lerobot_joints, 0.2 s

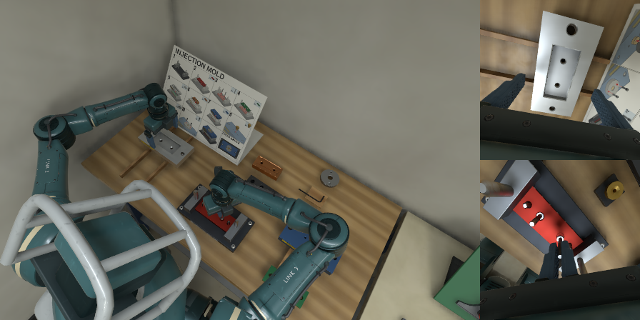R joints 102 23 -107 111 96 -74 35, 378 -42 87, 1 0 -100, 78 -63 1, 7. L joints 89 46 -90 79 89 -89 -66, 542 291 99, 0 0 -100, 99 -16 0, 110. Torso joints 404. Base. Camera 29 -206 1042, 50 18 -85, 45 -89 7
{"right_j1.pos": 101.9, "right_j2.pos": 22.6, "right_j3.pos": -107.1, "right_j4.pos": 111.4, "right_j5.pos": 95.5, "right_j6.pos": -74.5, "right_j7.pos": 35.5, "right_grip.pos": 6, "left_j1.pos": 88.8, "left_j2.pos": 46.1, "left_j3.pos": -90.3, "left_j4.pos": 79.4, "left_j5.pos": 89.1, "left_j6.pos": -88.6, "left_j7.pos": -66.0, "left_grip.pos": 100, "t1.pos": 403.6, "forward.pos": 0.0, "left.pos": 0.0, "turn_left.pos": 0.0}

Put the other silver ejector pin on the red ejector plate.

{"right_j1.pos": 101.2, "right_j2.pos": 23.0, "right_j3.pos": -107.2, "right_j4.pos": 111.1, "right_j5.pos": 95.5, "right_j6.pos": -74.1, "right_j7.pos": 34.8, "right_grip.pos": 0, "left_j1.pos": 88.8, "left_j2.pos": 46.1, "left_j3.pos": -90.3, "left_j4.pos": 79.4, "left_j5.pos": 89.1, "left_j6.pos": -88.7, "left_j7.pos": -66.0, "left_grip.pos": 100, "t1.pos": 403.6, "forward.pos": -0.1, "left.pos": 0.1, "turn_left.pos": 0.0}
